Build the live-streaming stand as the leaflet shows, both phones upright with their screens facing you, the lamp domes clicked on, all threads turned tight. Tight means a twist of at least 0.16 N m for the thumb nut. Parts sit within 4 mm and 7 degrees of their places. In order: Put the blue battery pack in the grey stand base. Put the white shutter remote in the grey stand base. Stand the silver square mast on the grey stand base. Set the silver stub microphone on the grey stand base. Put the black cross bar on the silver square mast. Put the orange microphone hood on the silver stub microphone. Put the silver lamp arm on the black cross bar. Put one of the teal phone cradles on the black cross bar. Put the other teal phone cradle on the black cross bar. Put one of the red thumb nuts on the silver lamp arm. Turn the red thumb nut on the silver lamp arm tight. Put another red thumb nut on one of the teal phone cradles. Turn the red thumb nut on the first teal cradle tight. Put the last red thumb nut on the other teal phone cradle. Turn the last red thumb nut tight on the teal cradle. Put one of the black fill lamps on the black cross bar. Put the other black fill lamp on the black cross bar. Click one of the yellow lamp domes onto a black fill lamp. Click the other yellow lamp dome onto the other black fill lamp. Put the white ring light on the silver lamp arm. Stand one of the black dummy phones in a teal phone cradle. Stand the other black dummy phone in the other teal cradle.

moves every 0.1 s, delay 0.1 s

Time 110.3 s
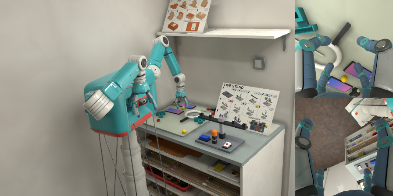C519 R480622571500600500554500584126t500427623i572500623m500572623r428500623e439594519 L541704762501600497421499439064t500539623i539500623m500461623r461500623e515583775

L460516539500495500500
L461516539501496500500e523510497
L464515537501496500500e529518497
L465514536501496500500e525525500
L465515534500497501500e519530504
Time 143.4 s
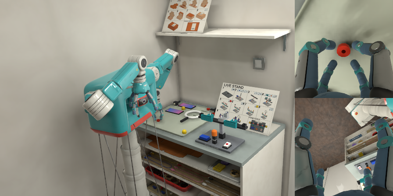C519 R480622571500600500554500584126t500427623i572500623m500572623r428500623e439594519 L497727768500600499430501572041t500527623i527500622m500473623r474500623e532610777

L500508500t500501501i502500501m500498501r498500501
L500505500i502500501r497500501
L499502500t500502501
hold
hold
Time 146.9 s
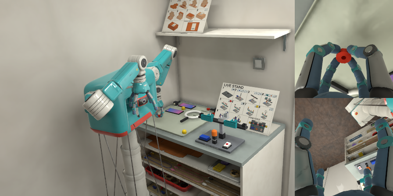C519 R480622571500600500554500584126t500427623i572500623m500572623r428500623e439594519 L501719764500600494432505573022t500517622i518500622m500481623r482500623e529599776

L539474463486510503500
L539477463487511503500t500488494i483500491m499518490r519500490
L539478461489512503500i482500491m499519491
L541477459489513502500
L542478458490514502500e498504503
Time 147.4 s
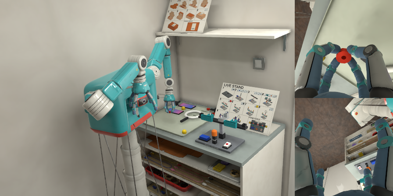C519 R480622571500600500554500584126t500427623i572500623m500572623r428500623e439594519 L522705744492596472447520582022t500517622i517500622m500482622r482500623e519583773

L543478457492515501500e506511503
L543479458494516501500e516515501
L543479458496517500500e523518499
L543479457498517499500
L544480457500517497500
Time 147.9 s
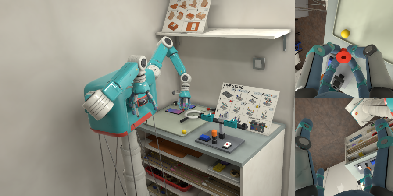C519 R480622571500600500554500584126t500427623i572500623m500572623r428500623e439594519 L546693721480591463473531591022t500517622i517500622m500482622r482500623e524588774

L544481456502517495500
L543482456503516494500
L543483456505514493500
L543484456507513491500
L542486456509512489500e541520461
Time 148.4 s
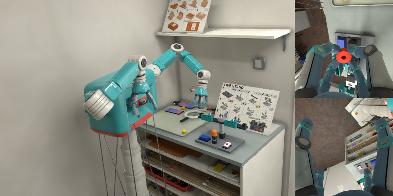C519 R480622571500600500554500584126t500427623i572500623m500572623r428500623e439594519 L570683698479594475505527596022t500517622i517500622m500482622r482500623e544602766

L540489457510511488500
L536493459510509488500
L531499464508506489500
L522507474506504491500
L513512484504502494500
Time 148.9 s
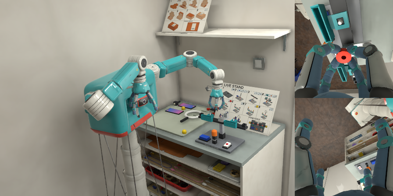C519 R480622571500600500554500584126t500427623i572500623m500572623r428500623e439594519 L592679676496600494526506596022t500517622i517500622m500482622r482500623e564611744

L505508494
L501501499500500498500
L499499501
hold
hold
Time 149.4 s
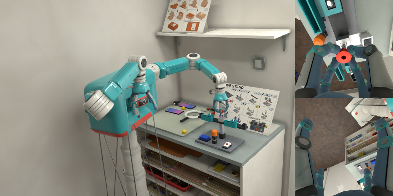C519 R480622571500600500554500584126t500427623i572500623m500572623r428500623e439594519 L596683672502600498528501596022t500517622i517500622m500482622r482500623e567614738

hold
hold
L498498501
hold
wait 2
L501502499501500501500
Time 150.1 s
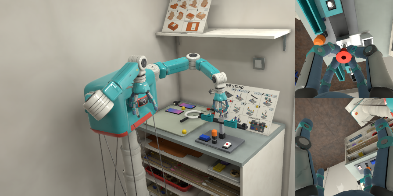C519 R480622571500600500554500584126t500427623i572500623m500572623r428500623e439594519 L596683672502600498528501596022t500517622i517500622m500482622r482500623e566614739

L502505498503500502500
L501506498
L500505499
L499503501
hold
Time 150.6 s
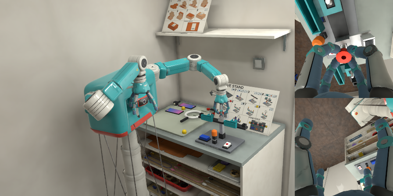C519 R480623571499600500554500584126t500427623i572500623m500572623r428500623e439594519 L596685671500600501528499596022t500517622i517500622m500482622r482500623e568616736

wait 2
L500499500
hold
L500500501
L499501501
hold
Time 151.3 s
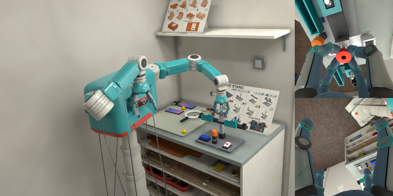C519 R480622571500600500554500584126t500427623i572500623m500572623r428500623e439594519 L596686672500600501528499596022t500517622i517500622m500482622r482500623e568616736

L499500500
L499500500
hold
L500499500
L500500501
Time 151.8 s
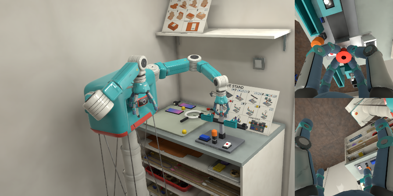C519 R480622571500600500554500584126t500427623i572500623m500572623r428500623e439594519 L596687671500600501528499596022t500517622i517500622m500482622r482500623e568616736

L500501501
L499503501
L499505500
L499506500
hold
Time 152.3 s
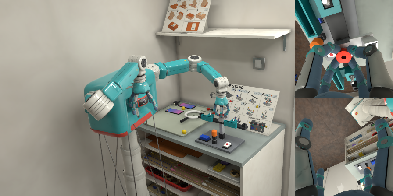C519 R480622571500600500554500584126t500427623i572500623m500572623r428500623e439594519 L596689671500600501528499596022t500517622i517500622m500482622r482500623e568617736

hold
hold
L499500501500514499500
L499500501500529499500
L500500501500542500500
L500500500501550500500
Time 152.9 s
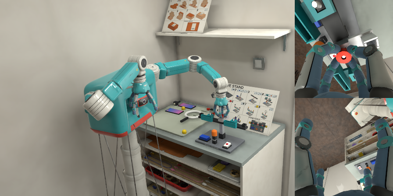C519 R480622571500600500554500584126t500427623i572500623m500572623r428500623e439594519 L596690671501600500547499588022t500517622i518500622m500482622r482500622e568618736

L500500500501554500500e501499499
L499500500500556500500
L500500501500556500500
L500500501500555500500
L500500500500555500500
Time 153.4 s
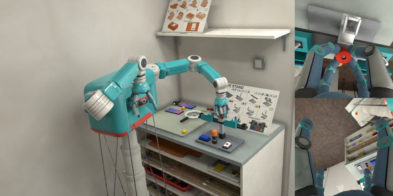C519 R480622571500600500554500584126t500427623i572500623m500572623r428500623e439594519 L597690671502600499600498509022t500517622i518500622m500482622r482500622e568618736

L499500500500555500500
Re500501500 L499500501500556500500e500497500
L500500501500556500500
L500500500500555499500
L499500500500555500500
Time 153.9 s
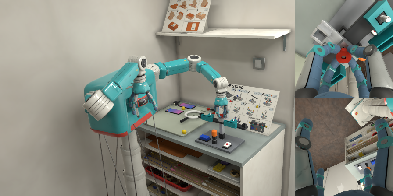C519 R480623571500600500554500584126t500427623i572500623m500572623r428500623e439594519 L597690671501600498559498419022t500517622i518500622m500482622r482500622e567617737

L499500500500556500500
L499500500500555500500
L499500501500555500500
L499500501500556500500
L499500500500556500500
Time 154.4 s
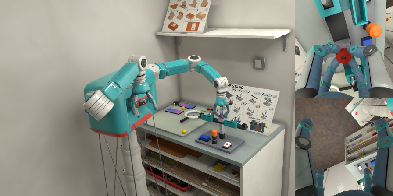C519 R480622571500600500554500584126t500427623i572500623m500572623r428500623e439594519 L596690671500600497461497408022t500517622i518500622m500482622r482500622e567618737

L499500500500555500500e502499497
L499500501500555500500
L499500501500555500500
L499500501500555500500
L500500501500555500500
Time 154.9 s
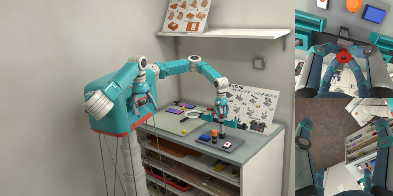C519 R480622571500600500554500584126t500427623i572500623m500572623r428500623e439594519 L596690671499600498401498486022t500517622i518500622m500482622r482500622e568618736

L500500501501556500500
L499500501501554500500
L499500501500546500500
L499500501500536500500e501498499
L499500501500520500500
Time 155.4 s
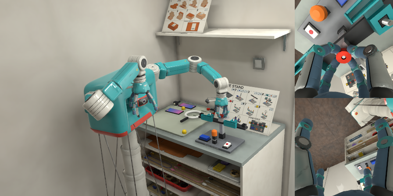C519 R480622571500600500554500584126t500427623i572500623m500572623r428500623e439594519 L596690671499600500433499574022t500517622i518500622m500482622r482500622e568619736

hold
hold
L500499500500500500500t500491495i486500493m499514493r514500493
Lt500497499i495500498m500505498r505500498
Lt500501500i501500500m500499500r499500500
L499500501500497500500t500502500i502500500m500498500r498500500
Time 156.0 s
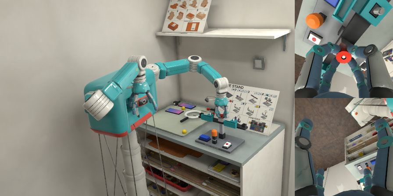C519 R480622571500600500554500584126t500427623i572500623m500572623r428500623e439594519 L596690671499600500448499585023t500518623i518500623m500481623r481500623e568618736

L499500501500485500500t500503500i503500500m500497500r497500500
L500499500500471500500t500503500i503500500m500497500r497500500
L500497500499458501500t500503500
L499497500499449501500t500503500i502500500r498500500
L500497501499445500500i502500500m500499500r498500500
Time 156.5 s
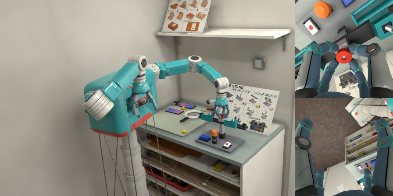C519 R480622571500600500554500584126t500427623i572500623m500572623r428500623e439594519 L596690671498600499413499550031t500522623i522500623m500477623r478500623e568618736

L500497501500443501500e500498502
L500498500500443501500t500501500
L500498500500444500500
L499499501500444500500i501500500m500499500
Re500501500 L499499501500443501500e499497501
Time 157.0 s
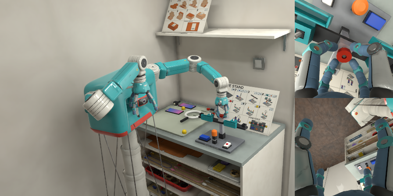C519 R480622571500600500554500584126t500427623i572500623m500572623r428500623e439594519 L597689671499600497414497450034t500524623i523500623m500476623r476500623e567618737

L499499500500443501500
L499498500500443501500
L499498500500444501500
L499498500500444500500
L499499500500443500500
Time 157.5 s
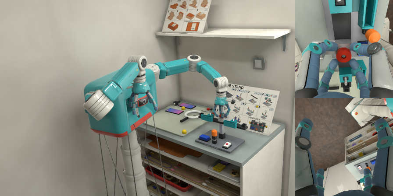C519 R480622571500600500554500584126t500427623i572500623m500572623r428500623e439594519 L596689671500600496502496400035t500524623i524500623m500476623r476500623e567617737

L499499501500443501500
L499499501500444501500e500497499
L500498500500444501500
L500498500500443501500
L499499500500443501500
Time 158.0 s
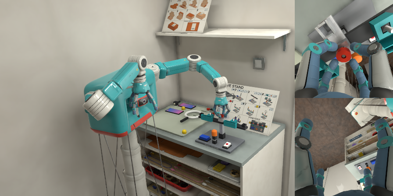C519 R480622571500600500554500584126t500427623i572500623m500572623r428500623e439594519 L597689671501600497588497453035t500524623i524500623m500476623r476500623e567616737

L499499500501444501500
L499499500501443501500
L500498500500443501500
L500498501500445500500e500498499
L499499501500453500500
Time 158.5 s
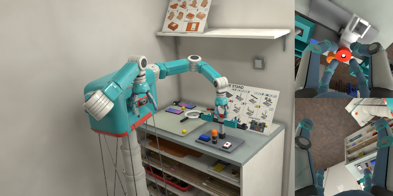C519 R480622571500600500554500584126t500427623i572500623m500572623r428500623e439594519 L597689671501600499584500554035t500524623i524500623m500476623r476500623e568617736

L499499500500464501500
L499499500500479501500
hold
hold
hold
